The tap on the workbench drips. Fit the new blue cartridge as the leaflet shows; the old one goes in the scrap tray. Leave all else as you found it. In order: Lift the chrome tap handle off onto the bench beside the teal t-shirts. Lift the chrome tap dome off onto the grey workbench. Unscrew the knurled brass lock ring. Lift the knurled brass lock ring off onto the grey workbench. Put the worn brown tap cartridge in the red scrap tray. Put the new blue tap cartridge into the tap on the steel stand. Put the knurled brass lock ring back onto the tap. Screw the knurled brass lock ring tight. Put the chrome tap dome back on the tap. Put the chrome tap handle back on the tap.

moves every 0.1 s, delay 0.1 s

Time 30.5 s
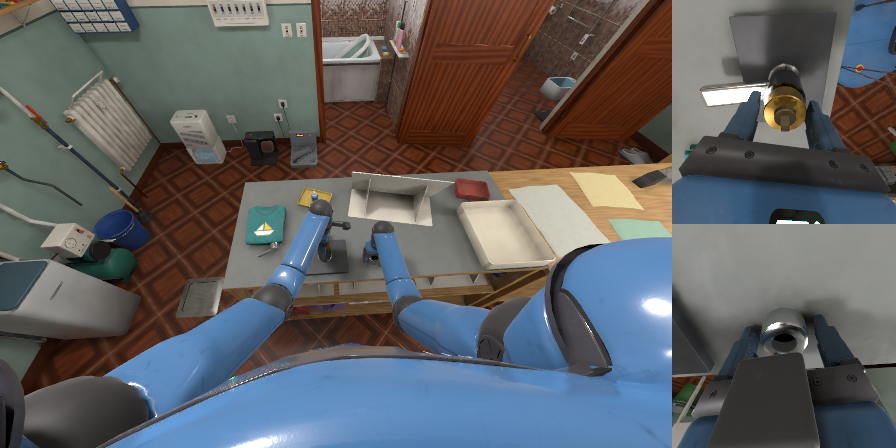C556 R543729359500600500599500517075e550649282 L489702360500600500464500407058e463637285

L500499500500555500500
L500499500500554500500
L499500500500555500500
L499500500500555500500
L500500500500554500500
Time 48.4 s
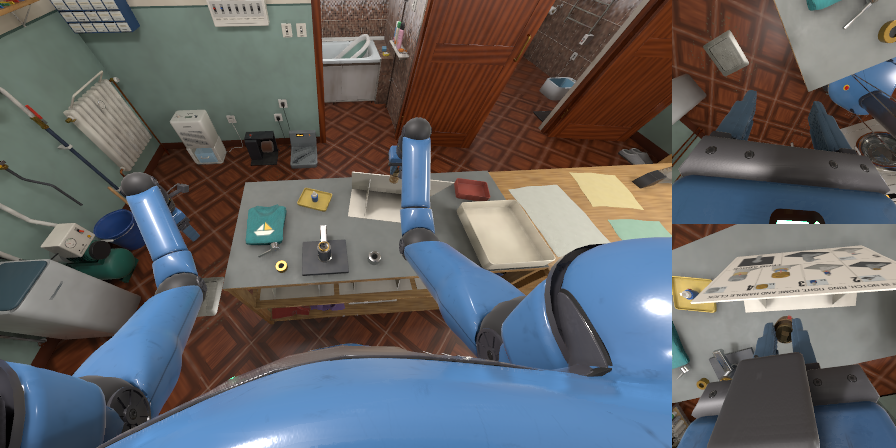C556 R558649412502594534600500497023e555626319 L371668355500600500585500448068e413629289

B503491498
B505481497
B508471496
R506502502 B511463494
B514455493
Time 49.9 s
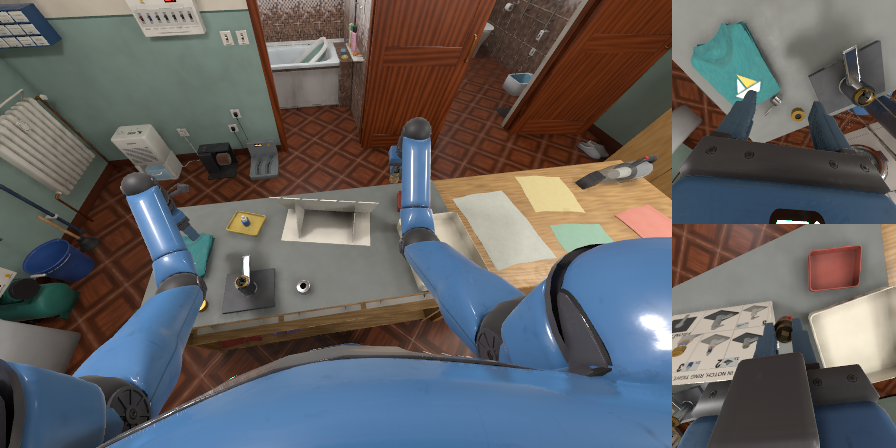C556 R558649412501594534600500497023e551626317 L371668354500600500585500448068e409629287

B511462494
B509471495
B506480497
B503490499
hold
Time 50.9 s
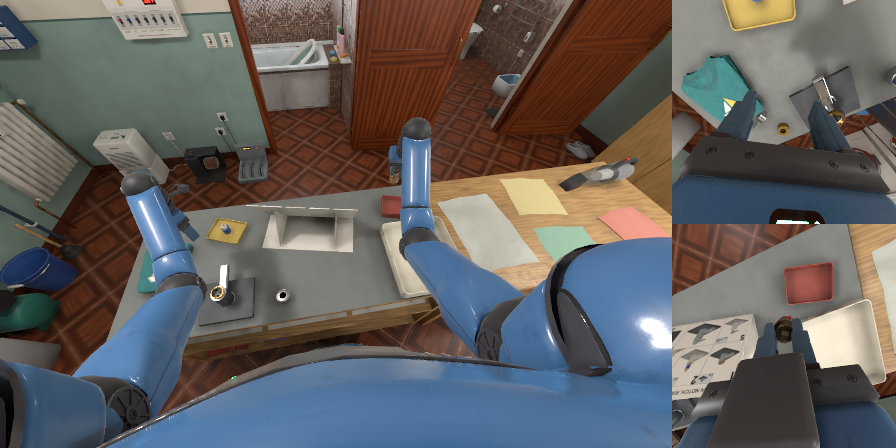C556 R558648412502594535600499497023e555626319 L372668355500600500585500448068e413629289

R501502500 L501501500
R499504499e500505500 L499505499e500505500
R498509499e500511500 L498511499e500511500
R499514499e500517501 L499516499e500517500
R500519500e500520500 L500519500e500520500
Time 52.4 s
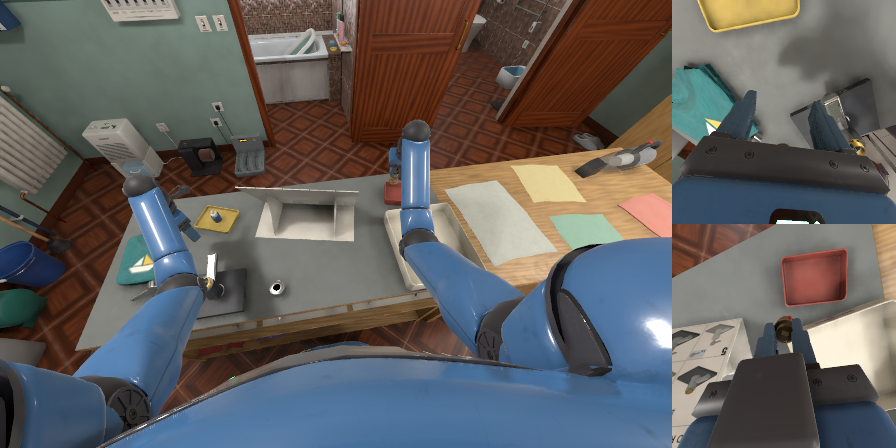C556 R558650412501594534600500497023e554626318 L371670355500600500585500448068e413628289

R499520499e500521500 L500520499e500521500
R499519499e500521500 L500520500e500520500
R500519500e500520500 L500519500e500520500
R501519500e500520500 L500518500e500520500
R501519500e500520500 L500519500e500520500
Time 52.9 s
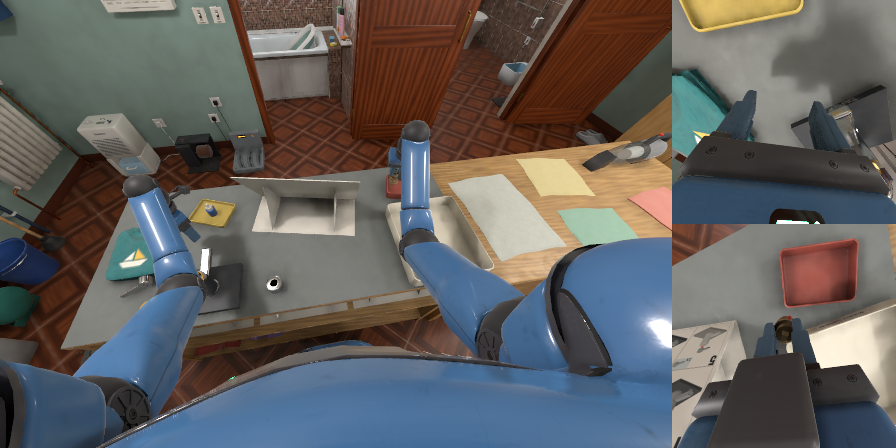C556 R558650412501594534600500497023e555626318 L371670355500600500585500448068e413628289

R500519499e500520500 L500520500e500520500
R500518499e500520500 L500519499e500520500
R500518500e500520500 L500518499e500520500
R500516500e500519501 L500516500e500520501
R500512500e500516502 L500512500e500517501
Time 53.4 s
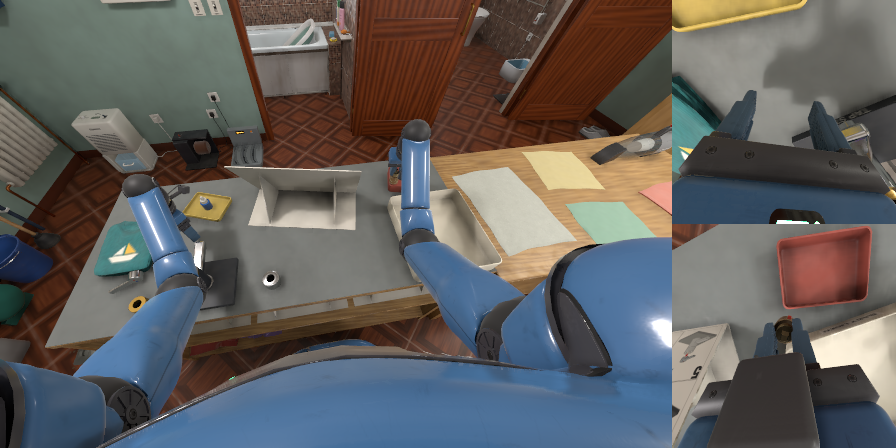C556 R558650412501594534600500497023e555626318 L371669354500600500585500448068e413628289

R500506500e500509501 L500506500e500510501
hold
hold
hold
L501501499
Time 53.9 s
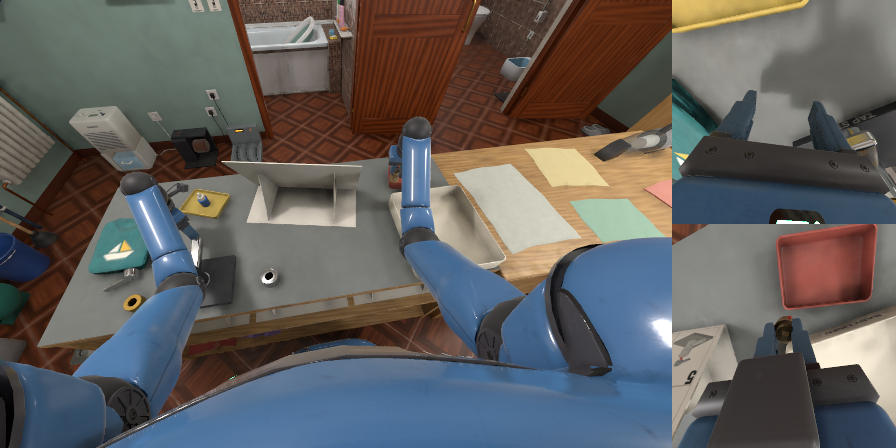C556 R558648412501594534600500497023e554626319 L371668355500600500585500448068e412629289

hold
R506500504500501500500
R517499512500503500500
R528499520500504500500
R535499526500505500500
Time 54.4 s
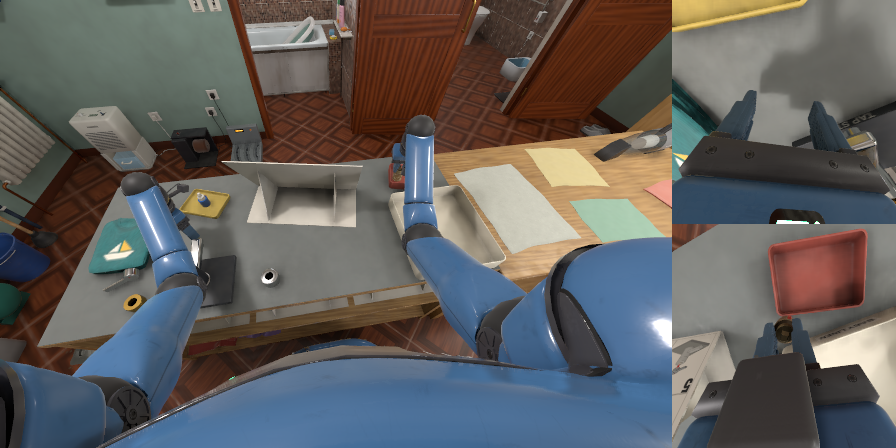C556 R565648417503594534600500493023e558622323 L371668355500600500585500448068e413629289

R536498527501506500500
R533498524501505500500
R524498517501504500500
R511498508
hold
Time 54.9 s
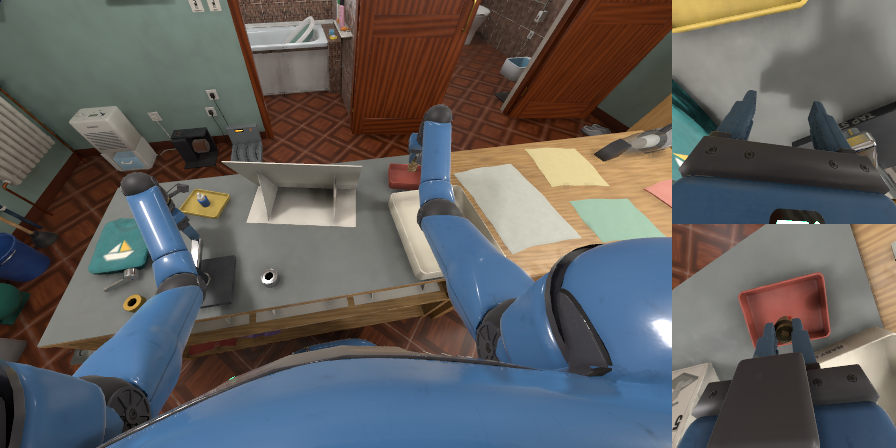C556 R579648427505594534599500485023e564611330 L371668354500600500585500448068e413629289

R500499499
hold
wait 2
L499499499
hold
hold
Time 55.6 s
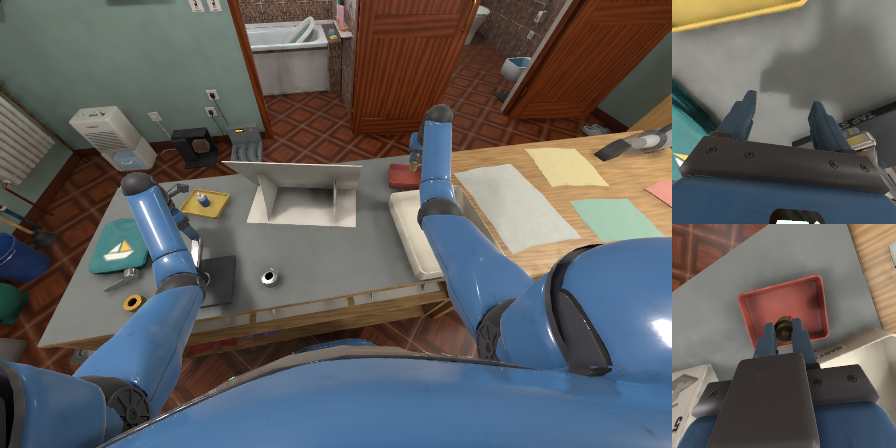C556 R579648428505594534599500485023e564611330 L371668354500600500585500448068e412629289

hold
R500514500
R500528500
R500533500
R500531500
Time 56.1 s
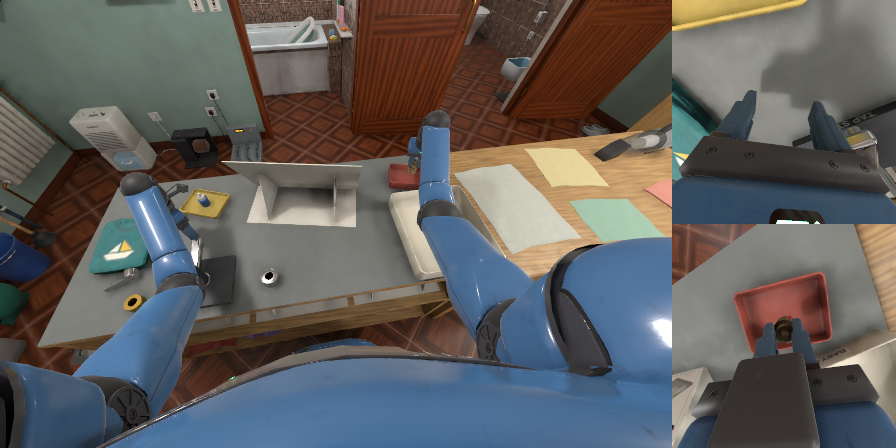C556 R579654428505594534599500485023e564612330 L371668354500600500585500448068e413629289

R500525499
R500516499
R500507499
hold
hold
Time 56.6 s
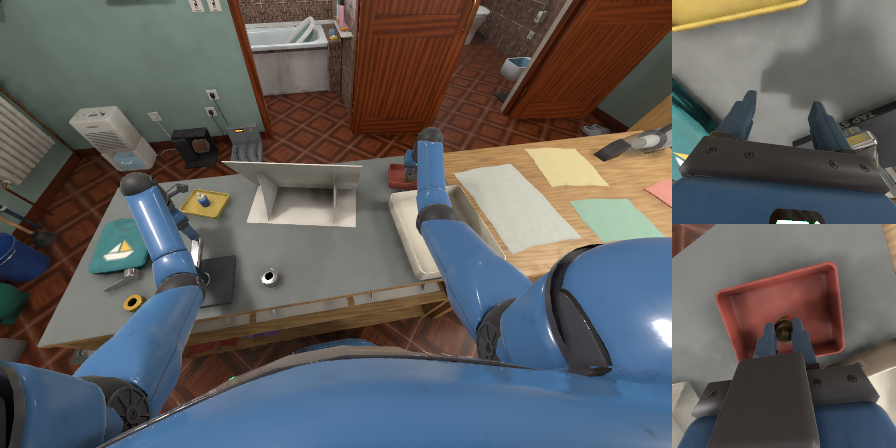C556 R579666428505594534599500485023e564614328 L371668354500600500585500448068e412629289

hold
hold
hold
R499499500
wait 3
R500499500499500500526
hold
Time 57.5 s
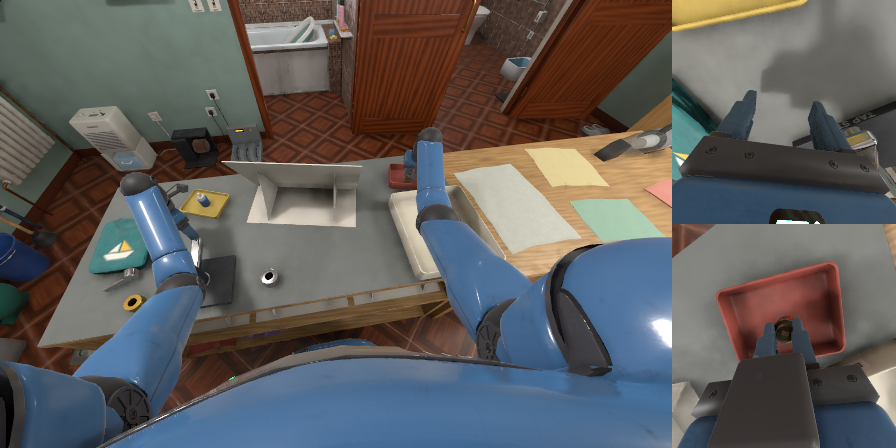C556 R579666428505594534599500485023e564614328 L371668354500600500585500448068e413629289

hold
hold
R500500499
hold
R500493500 L496494503
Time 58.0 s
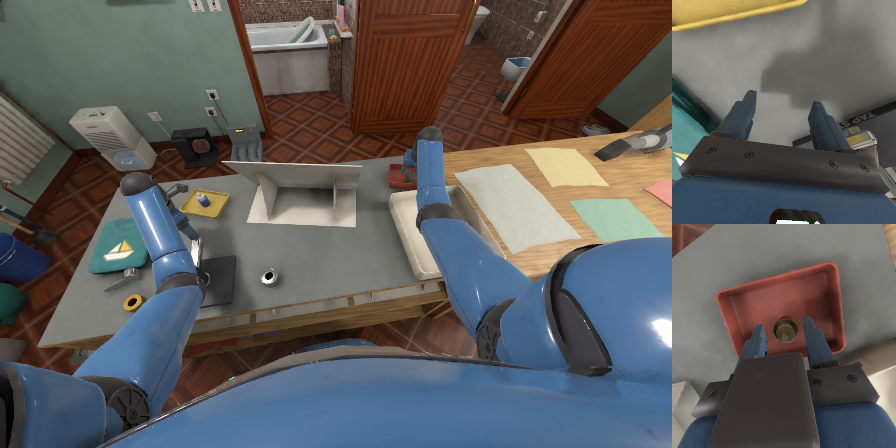C556 R579666428505594534599500485049e564613329 L371668354500600500585500448068e413629289

R500480500 L489483510
R498472493496500500500 L484479520
R493473480487500502500 L481482532
R489480471480501503500 L490485539
R487489467476501504500 L506486541
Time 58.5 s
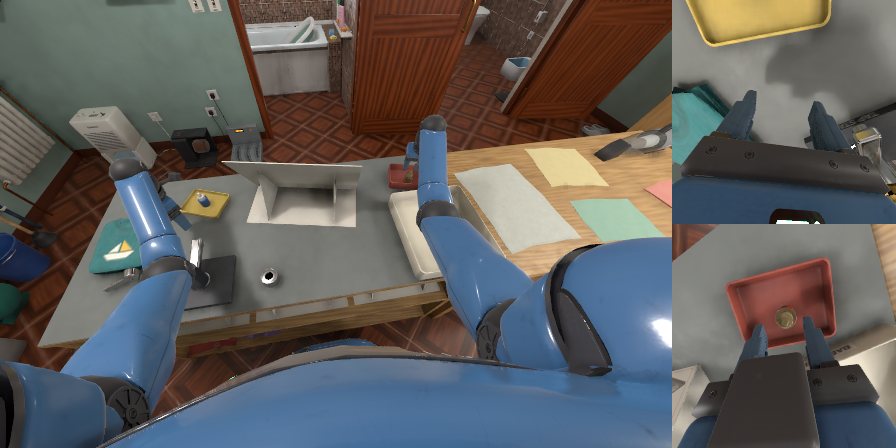C556 R577654422504598522599500485049e563609332 L364660365500600500585500448068e406613301

R490496472480500503500 L520489536
R496498486 L526492527
R500499496497500501500 L522496516
L510498506
R500499499
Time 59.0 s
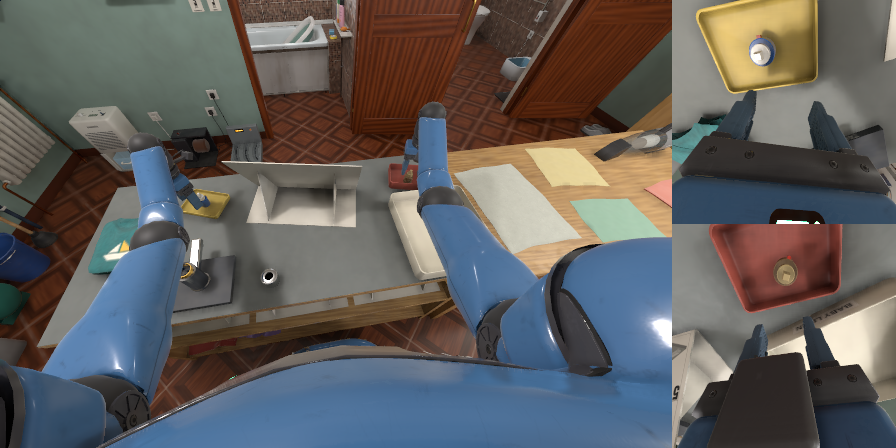C556 R573653413500600500599500485049e563604334 L373656380500600500585500448068e409604308

hold
L500500500
B499503499
B497509493
B494517486
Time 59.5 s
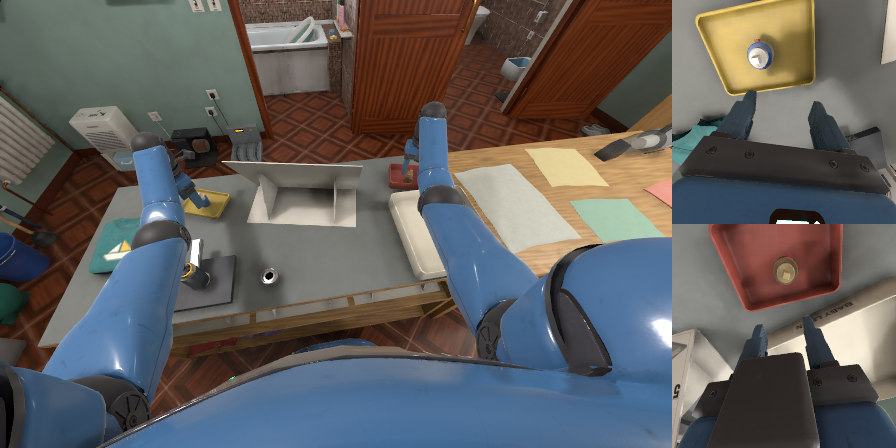C556 R573653413500600500599500485049e563604334 L373656380500600500585500448068e409604309

B491526479
B489534473
B487541467
B485546463
B484550460
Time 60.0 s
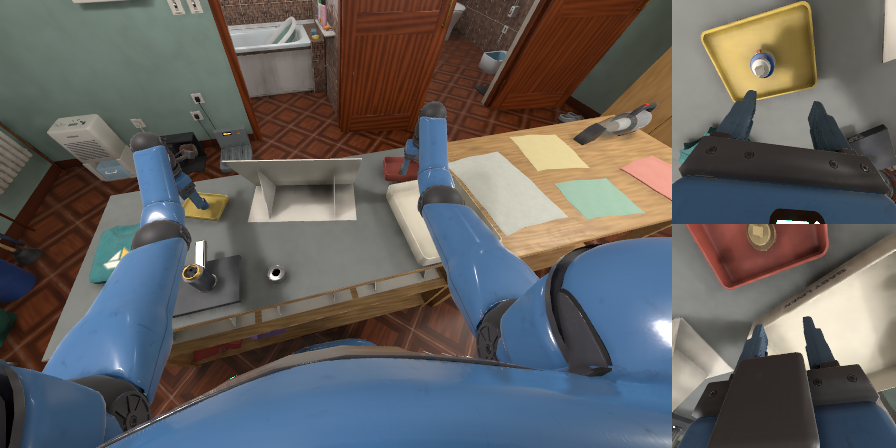C556 R573653413500600500599500485049e563604335 L373655380500600500585500448068e409604309

B484552458
B484552457
B484550458
B485548461
B486544465
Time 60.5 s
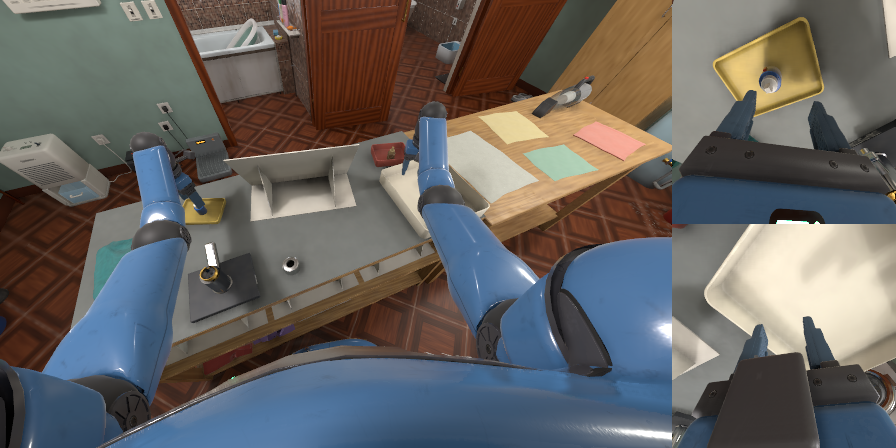C556 R574653413500600500599500485049e563604335 L374656380500600500585500448068e410604309

B487538469
B490530475
B493522482
B495514489
hold
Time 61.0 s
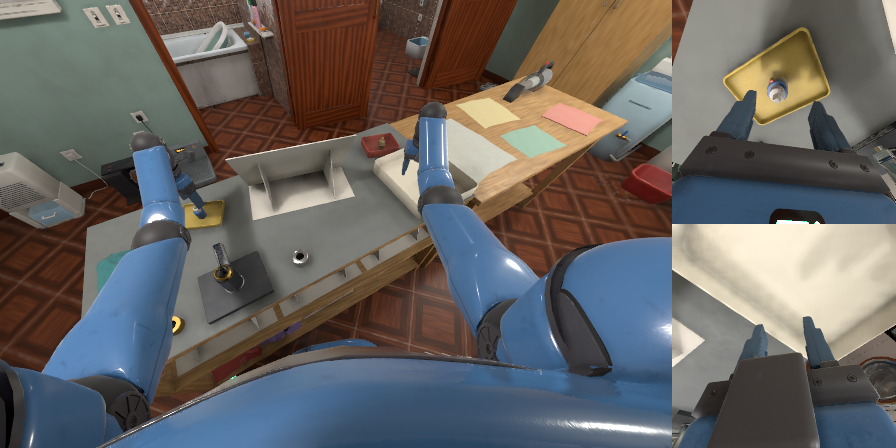C556 R574652413500600500599500485049e564604335 L374656380500600500585500448068e410604309

hold
L501499500500503500480 B500500500
L501498500500516500500
L499498499500531500500
L498498499500537500500
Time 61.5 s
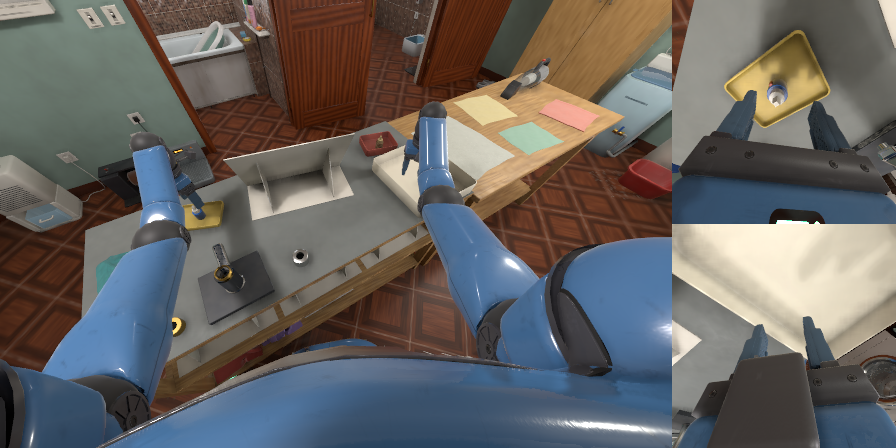C556 R573653413500600500599500485049e563604334 L373655380500600500579500439061e409604308

L499498499500538500500
L500498500500538500500
L501499500500538500500
L500499499500538500500
L499499499500538500500
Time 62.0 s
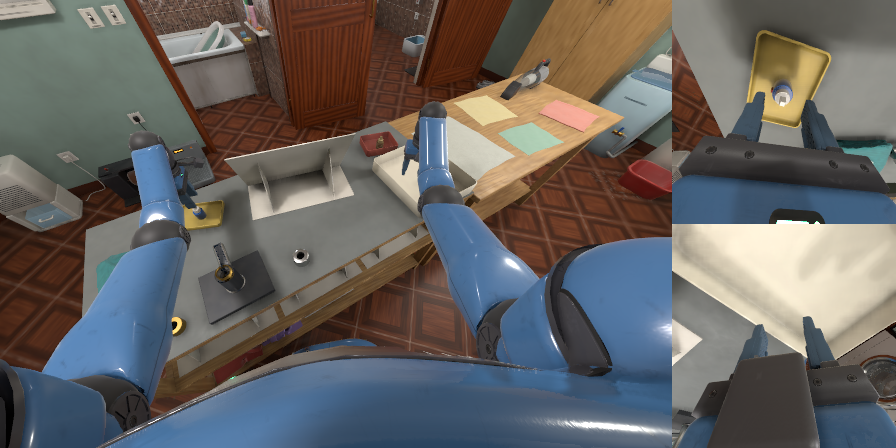C556 R574653413500600500599500485049e563604334 L373655380500600500512500401048e409604309

L499499499500538500500
L500499499500539500500
L500499500500539500500
L500498500500538500500
L499498499500538500500
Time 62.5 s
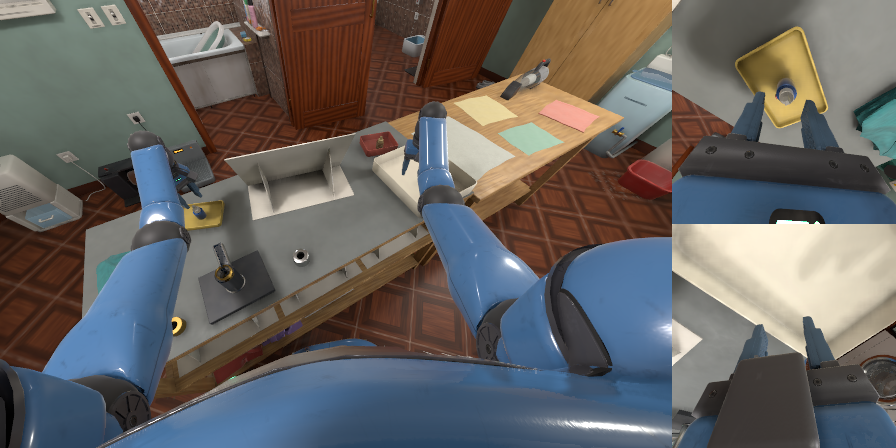C556 R574653413500600500599500485049e563604335 L373654380500600500448500414048e409604309

L499499499500538500500
L500499499500538500500
L500499500500538500500
L500499500500538500500
L500499499500538500500
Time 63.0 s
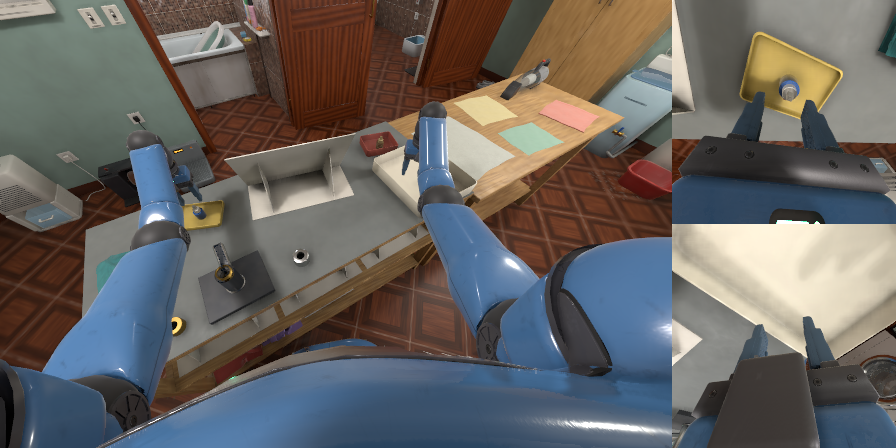C556 R574653413500600500599500485049e563604335 L373654379500600500404500471048e409604309

L499499499500538500500
L499499499500538500500
L500499500500538500500
L500499499500539500500
L500499499500539500500
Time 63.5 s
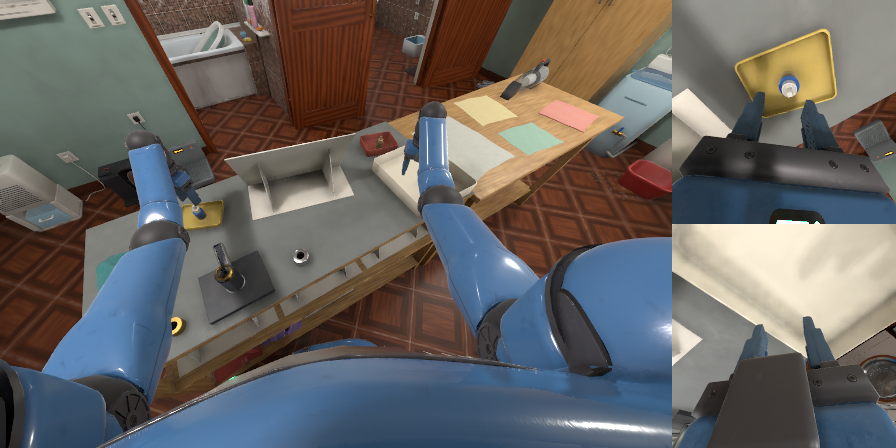C556 R574653413500600500599500485049e563604335 L373653379500600500413500549048e409604309

L499499499500538500500
L499499500500538500500
L500499500500538500500
L500499499500538500500
L500499499500538500500
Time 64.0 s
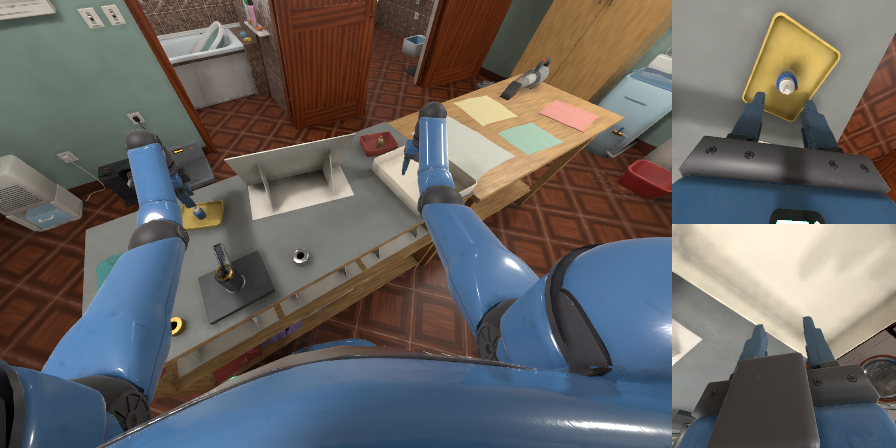C556 R574653413500600500599500485049e563604334 L372653379500600500461501592048e409603309

L500499499500538500500
L500499499501538500500
L499499499501538500500
L499499499500538500500
L500498500500538500500
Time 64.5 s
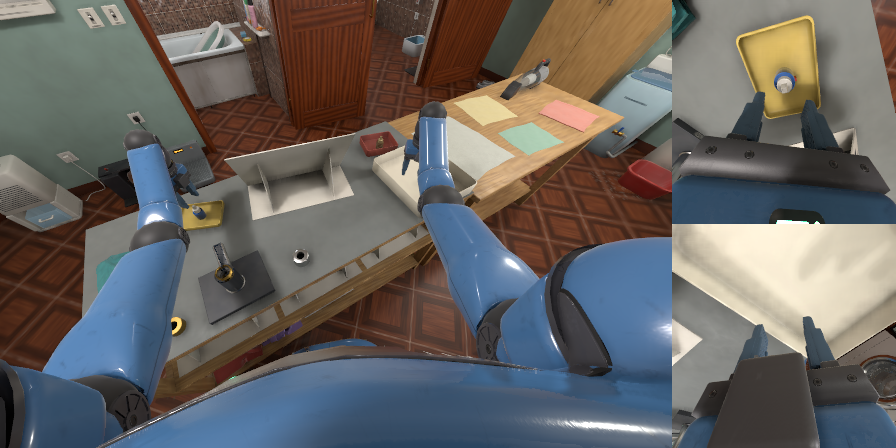C556 R574653413500600500599500485049e563604334 L372653379500600500533500595048e408604308

L500498500500536500500
L500499500500522500500
L500500500500508500500
hold
hold
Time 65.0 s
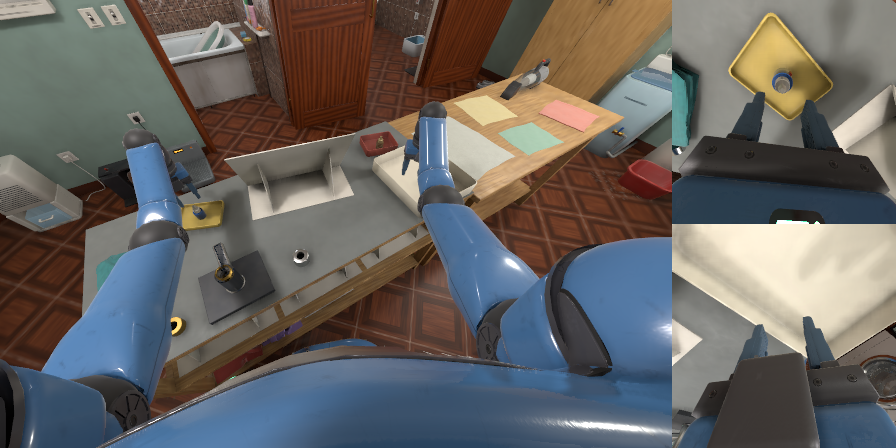C556 R574653413500600500599500485049e563604334 L372652379500600500574500568048e408603308

hold
hold
hold
R501500499
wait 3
L500500499500489501500
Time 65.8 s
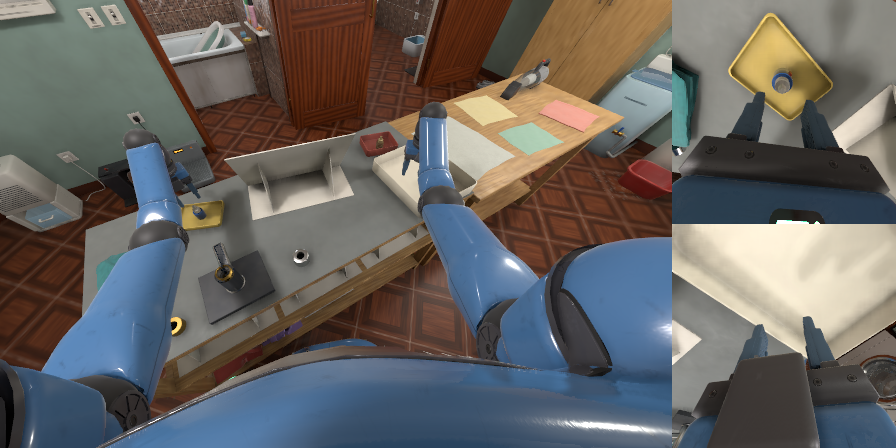C556 R574653413500600500599500485049e563604334 L372653379500600500574500568048e408603308

L500500499500478501500
L500500500500474500500
L499499500500474500500
L499500500500475500500
L500500500500475500500
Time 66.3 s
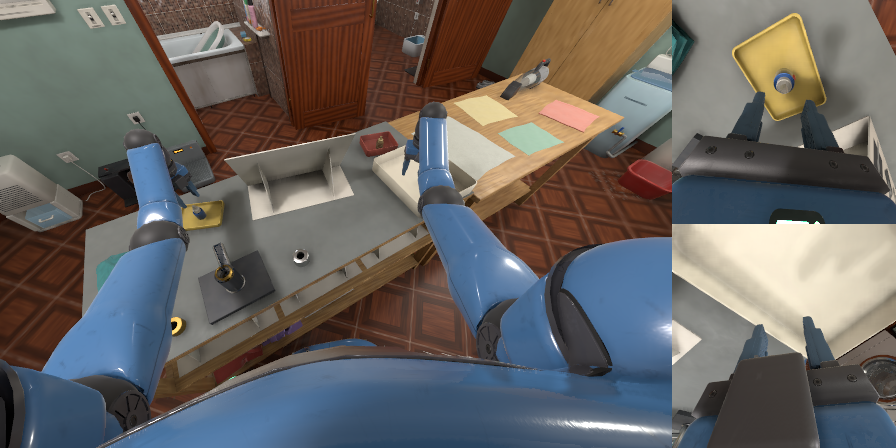C556 R574653413500600500599500485049e563604334 L372653379500600500536500593048e408603308

L500500500500475500500
L500500500500475500500
L500500499500475500500
L500500499501475500500
L500501500500475500500
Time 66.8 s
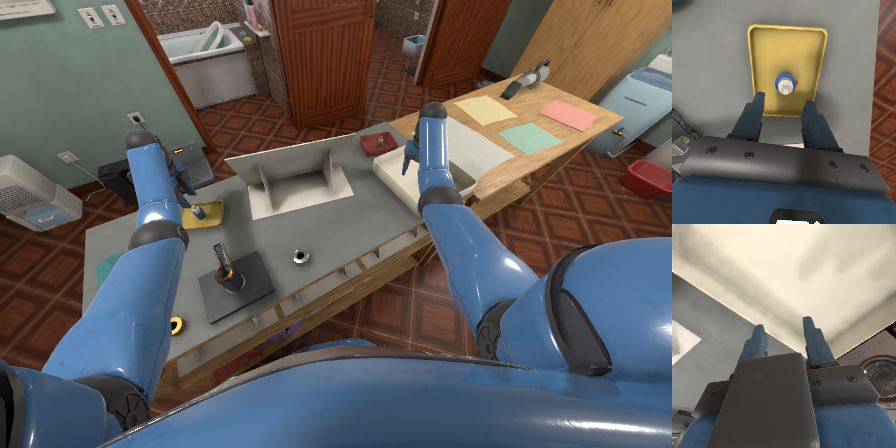C556 R574653413500600500599500485049e563604334 L372653379500600500493500600048e408603308

L500500500500475500500
L500499500500475500500
L500501499500475500500
L499500500500475500500
L499500500500475500500
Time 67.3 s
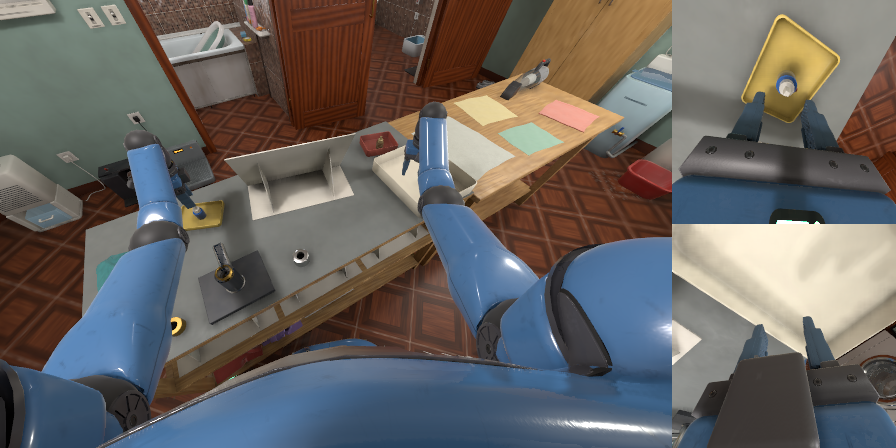C556 R574653413500600500599500485049e563604334 L372653379500600500447500585048e408604308

L500500500500475500500
L500501500500475500500
L500500500500475500500
L500500500500475500500
L500500499500475500500
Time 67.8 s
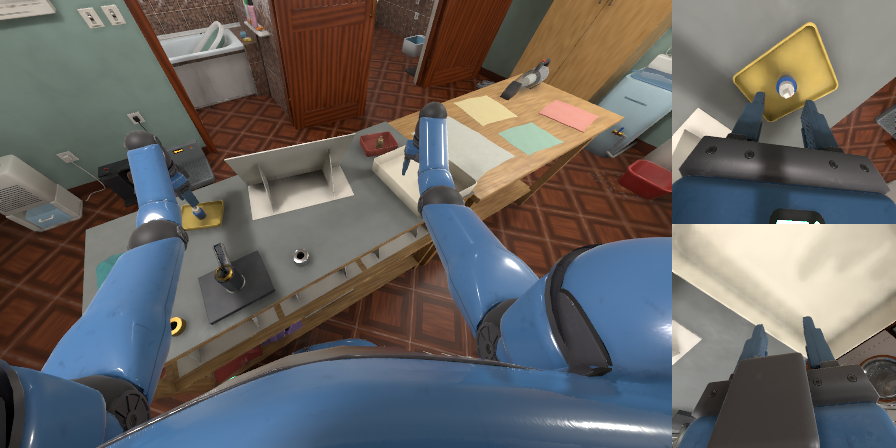C556 R574653413500600500599500485049e563604334 L372654379500600500414500551048e408603308

L500500499500475500500
L500500500500475500500
L500500500501475500500
L500500500501475500500
L499501500500475500500
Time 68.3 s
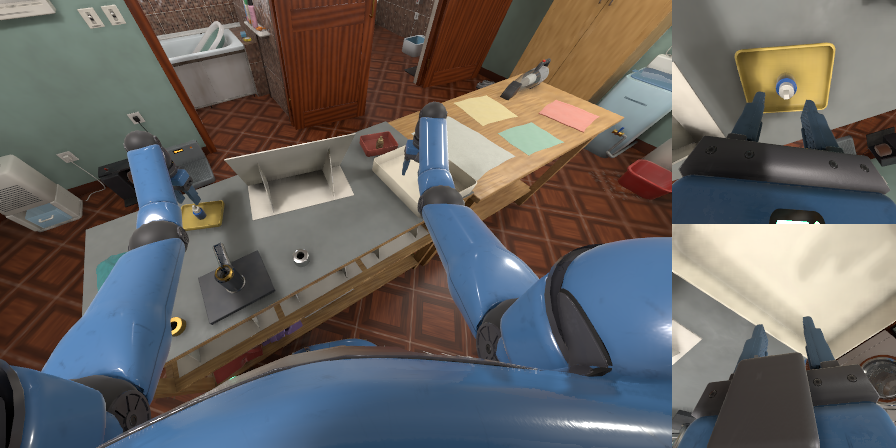C556 R574653413500600500599500485049e563604334 L372654379500600500400500505048e408603308

L499500500500475500500
L500500499500475500500
L500500499500475500500
L500500500500474500500
L500500500500471500500
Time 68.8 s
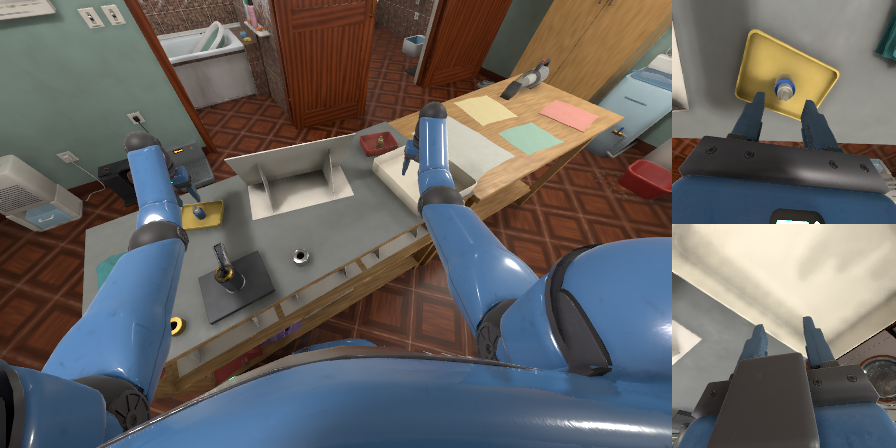C556 R574653413500600500599500485049e563604334 L371654379500600500412500453048e408603308

L500500500500467500500
L500500500500465500500
L500501500500464500500
L500501500500463500500
L500501499500463500500
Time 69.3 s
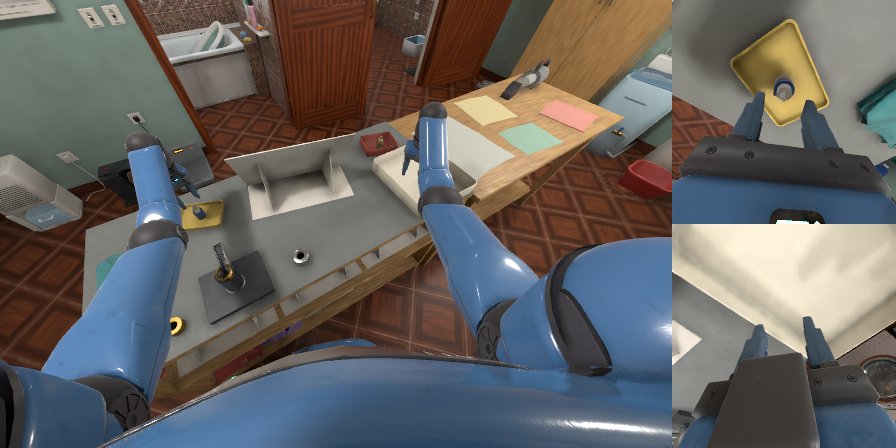C556 R574653413500600500599500485049e563604334 L371655379500600500454500411048e408603308

L499500499500464500500
L499501500500464500500
L500501500501463500500
L500501500501463500500
L500501500500464500500
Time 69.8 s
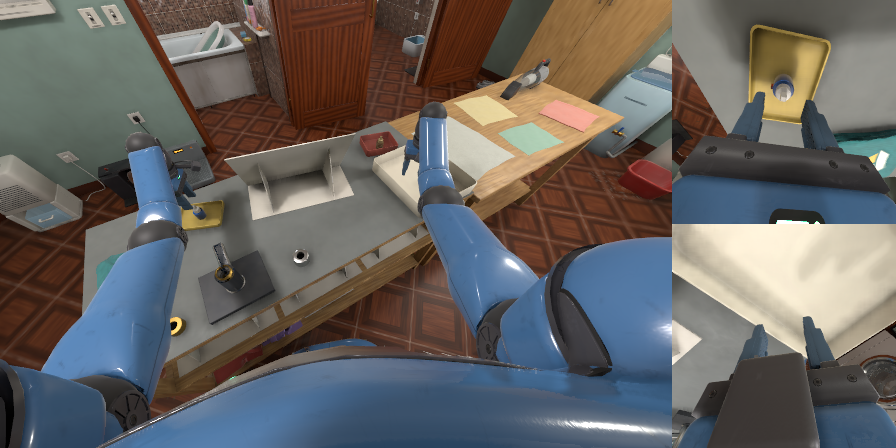C556 R574653413500600500599500485049e563604334 L371656379500600500523500403048e408603308

L500500500500463500500
L500500500500463500500
L499501500500464500500
L499501500500464500500
L500502499500463500500
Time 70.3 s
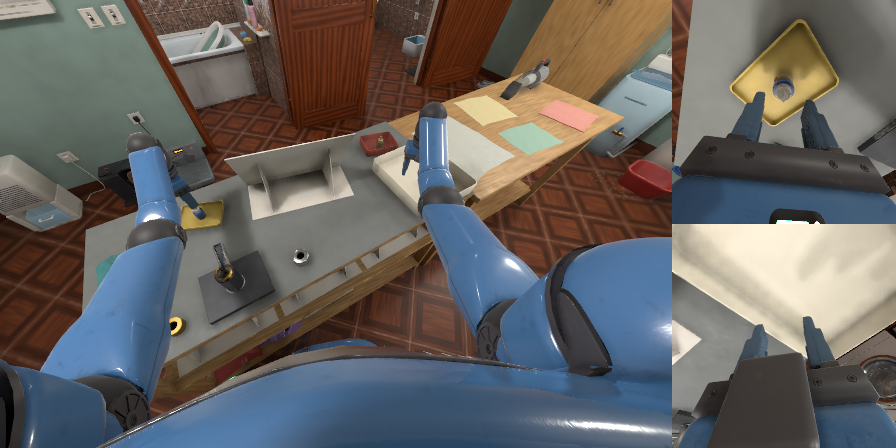C556 R574653413500600500599500485049e563604334 L371656379500600500580500440048e408602309

L500502499500463500500
L500502500500463500500
L500503500500463500500
L500506500500466500500
L500514500500479500500
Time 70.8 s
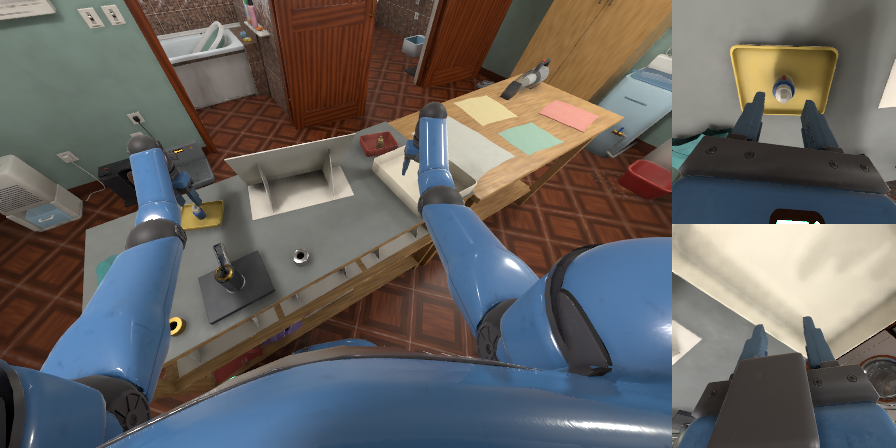C556 R574653413500600500599500485049e563604334 L371658379500600499599500512048e408602309

L500520500
L500519499
L500513500
L500506500
L500501500
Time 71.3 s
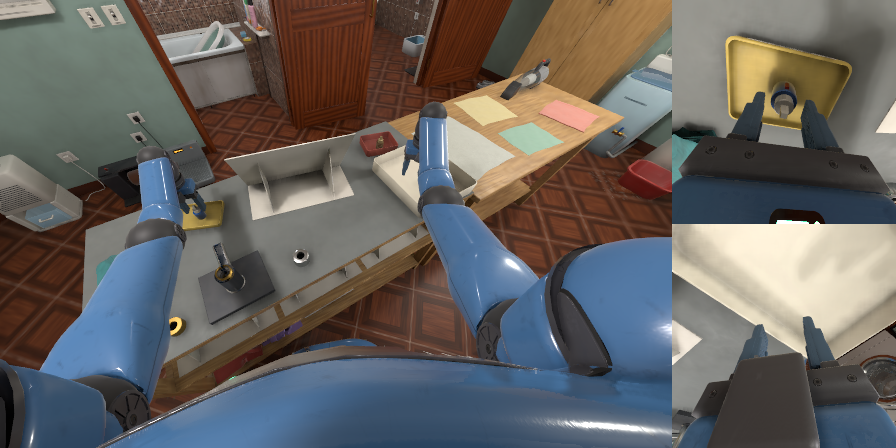C556 R574653413500600500599500485049e563604334 L371667379500600499598500518048e408602309

hold
hold
L500500499500500500460
L500500500500500500460
L500499500500500500460
hold
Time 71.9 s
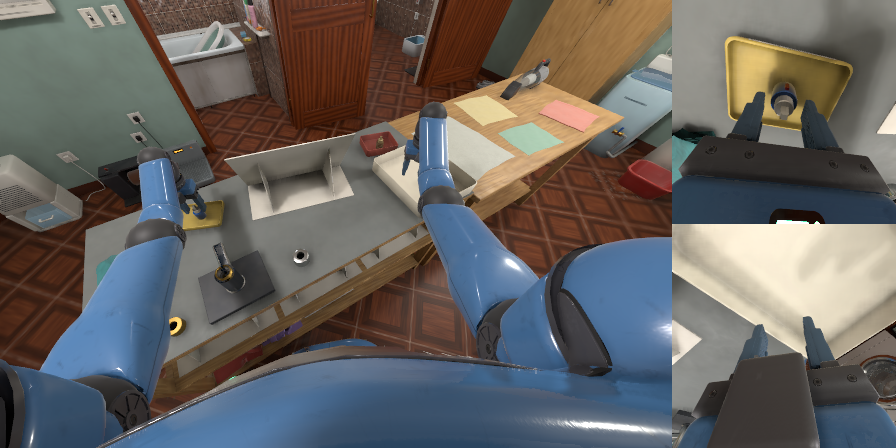C556 R574653413500600500599500485049e563604334 L371667379500600500598500518048e408602309

hold
L500500500500500500466
hold
hold
L500494499
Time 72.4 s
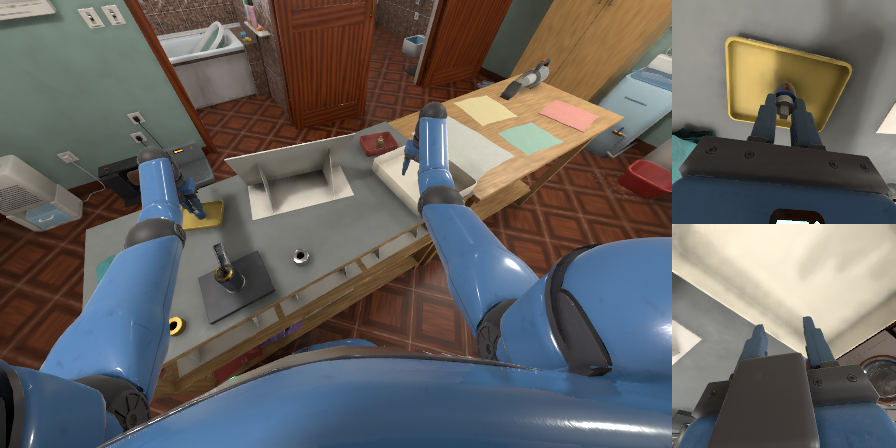C556 R574653413500600500599500485049e563604334 L371667379500600500598500518022e407602309

L500484499
L500475500501500501500
L500470500
L501473500500508500500
L502479500499523500500
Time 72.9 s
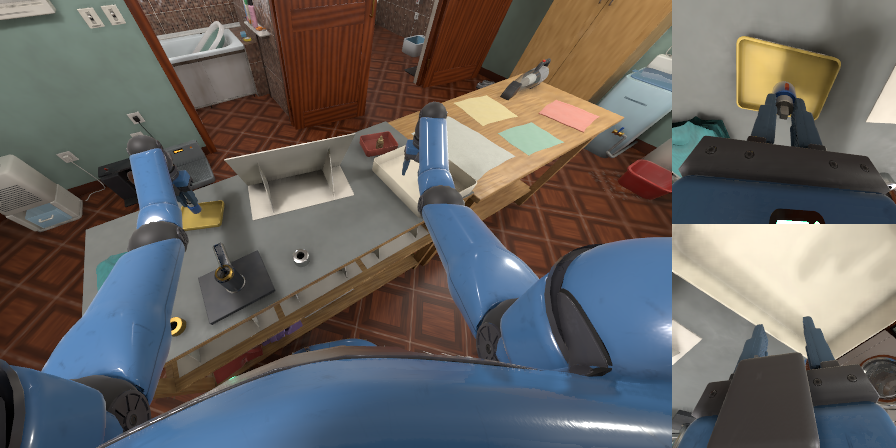C556 R574653413500600500599500485049e563604334 L371655379499600501599501517022e408604308

L504486500499533500500
L504492500500536500500
L504495500500537500500
L504497500500537500500
L504497500500537500500
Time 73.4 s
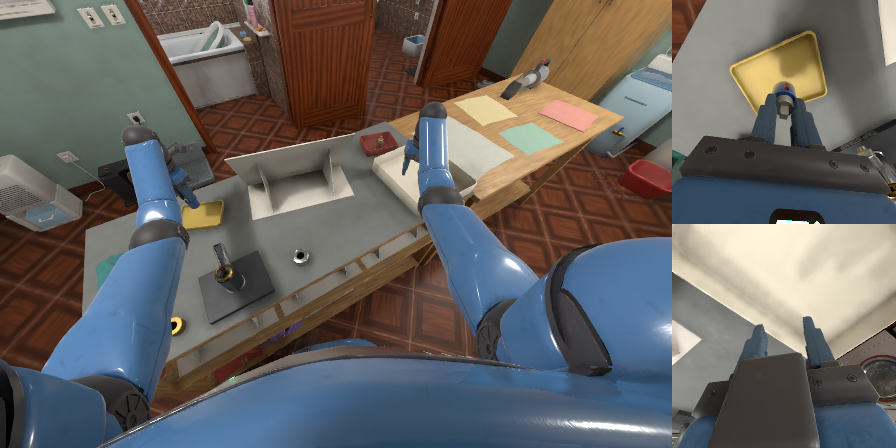C556 R574653413500600500599500485049e563604334 L373650379499600500589501454022e409603309

L505498499499537500500
L504499500499537500500
L504499500500537500500
L504499500500537500500
L504499500500537500500
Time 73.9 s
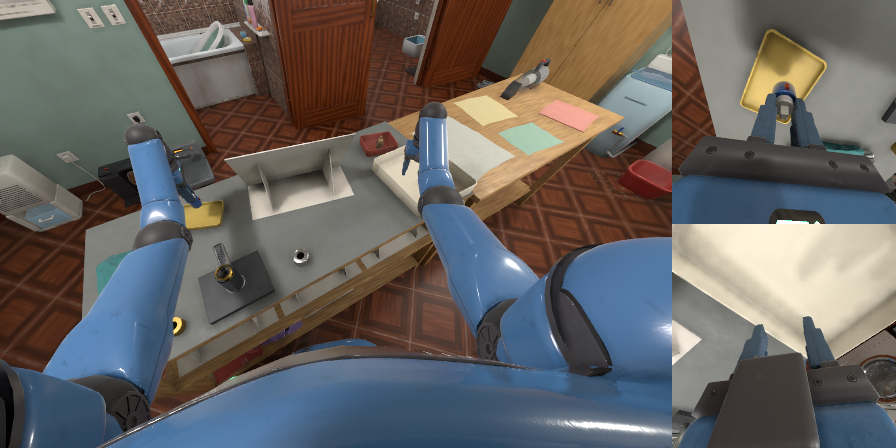C556 R574653413500600500599500485049e563604334 L375649379499600500538500407022e410604309

L504499500500538500500
L505499500500538500500
L505499500500537500500
L504500500499537500500
L504500499499537500500
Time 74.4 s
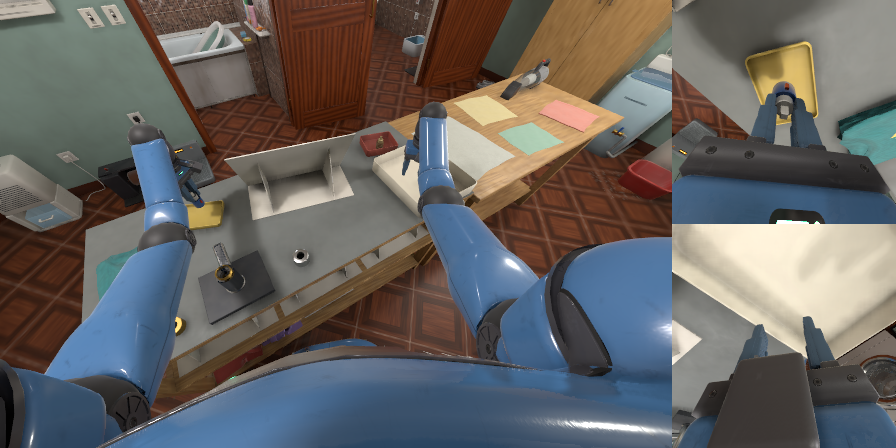C556 R574653413500600500599500485049e563604334 L377649380499600500468500405022e411606308

L504499499500537500500
L504500500500537500500
L504499500500538500500
L504499500500538500500
L504499500500537500500
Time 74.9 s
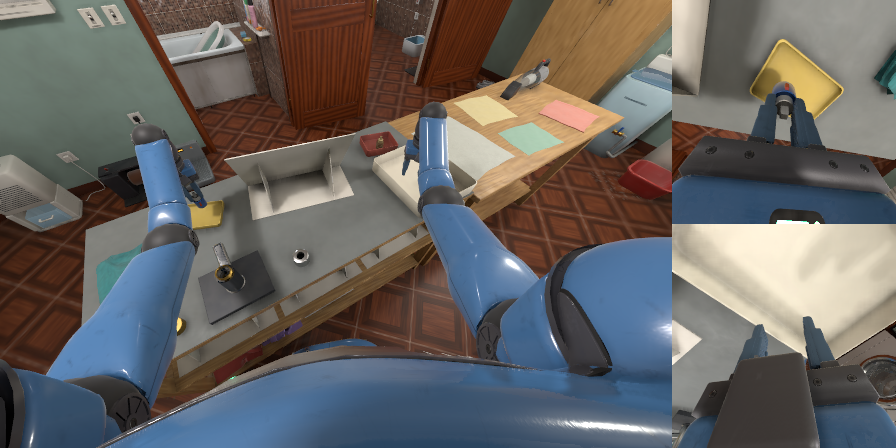C556 R574653413500600500599500485049e563604334 L380649380500600500410500457022e413607308

L504499500499537500500
L505499500499537500500
L505499500500537500500
L504500500500538500500
L504500500500538500500
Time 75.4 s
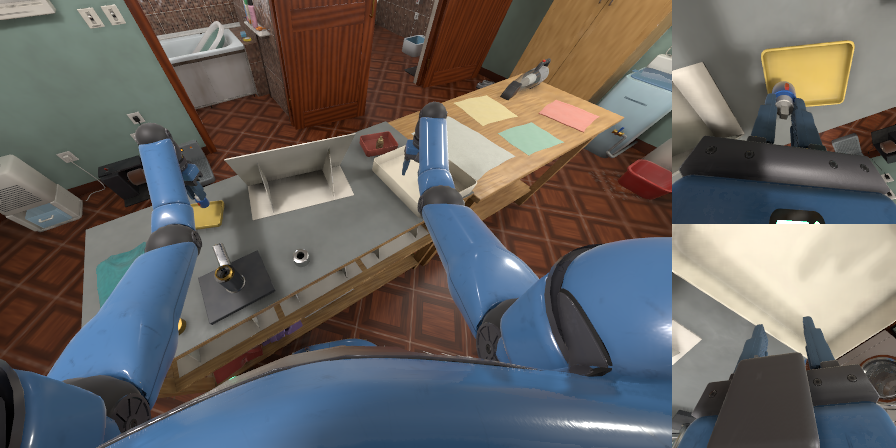C556 R574653413500600500599500485049e563604334 L382649380500600500402500519022e414607308

L504499500500537500500
L504499500500537500500
L504500500500537500500
L504500500500537500500
L504499500500537500500
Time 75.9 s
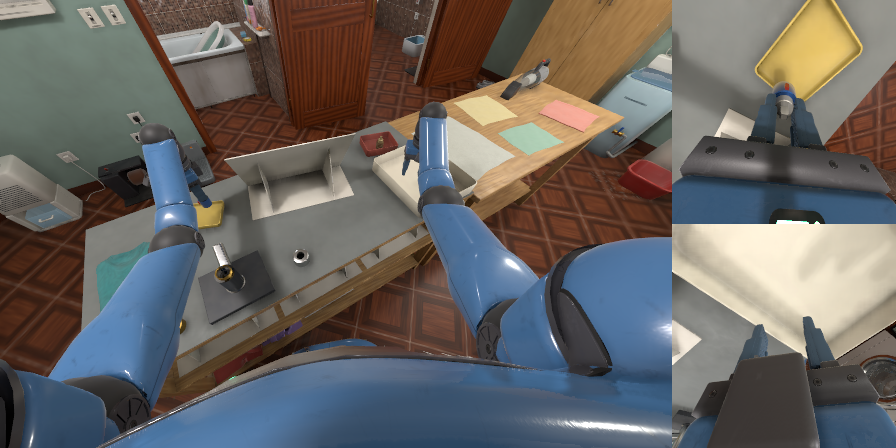C556 R574653413500600500599500485049e563604334 L384649380500600500444500583022e415609308

L504499500500537500500
L504499500500538500500
L504499500500538500500
L505499500500537500500
L505499500500537500500
